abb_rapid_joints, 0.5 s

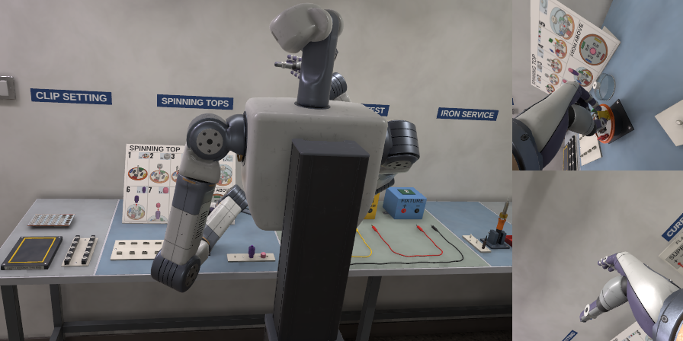R joints 51 16 -27 126 11 -66 119, 570 -32 1430, 50 86 11, 86 -51 8, 96, tips 15 -12 123, 21 106 124, 4 106 125, -13 107 122, -28 104 102. L joints -7 13 -29 118 -34 -83 24, 426 207 868, 3 46 -89, -100 -6 -6, 6, tips 15 -31 125, 15 -61 126, 7 -44 72, -10 -41 64, -21 -39 58. Torso joints 808. Base. Camera -884 260 1594, 92 -14 -35, -13 -99 8
T_ROB_R: MoveAbsJ [50.9,16.2,-27.0,126.3,10.7,-66.4,119.0], vmax, fine, tool0;
T_ROB_R: g_MoveTo 96.0;
T_ROB_R: Set_thumb [14.9,-12.0,123.1];
T_ROB_R: Set_index [21.1,105.6,124.2];
T_ROB_R: Set_middle [3.9,106.3,125.3];
T_ROB_R: Set_ring [-12.5,106.7,121.6];
T_ROB_R: Set_little [-28.1,104.4,102.2];
T_ROB_L: MoveAbsJ [-6.5,13.2,-28.8,117.8,-34.1,-83.3,24.1], vmax, fine, tool0;
T_ROB_L: g_MoveTo 6.3;
T_ROB_L: Set_thumb [14.8,-30.8,124.6];
T_ROB_L: Set_index [15.4,-60.6,126.2];
T_ROB_L: Set_middle [6.7,-43.7,71.6];
T_ROB_L: Set_ring [-10.4,-40.7,63.6];
T_ROB_L: Set_little [-21.4,-39.2,58.1];
Set_torso [808.1];
Set_base [0.0,0.0,0.0];

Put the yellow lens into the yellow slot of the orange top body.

T_ROB_L: MoveAbsJ [-6.6,13.2,-28.8,117.3,-34.2,-82.7,24.5], vmax, fine, tool0;
T_ROB_L: g_MoveTo 0.0;
T_ROB_L: Set_thumb [15.0,-33.3,124.6];
T_ROB_L: Set_index [15.9,-58.3,125.5];
T_ROB_L: Set_middle [6.7,-43.6,71.4];
T_ROB_L: Set_ring [-10.5,-40.8,63.2];
T_ROB_L: Set_little [-21.1,-39.2,58.1];
Set_base [0.0,0.2,0.0];
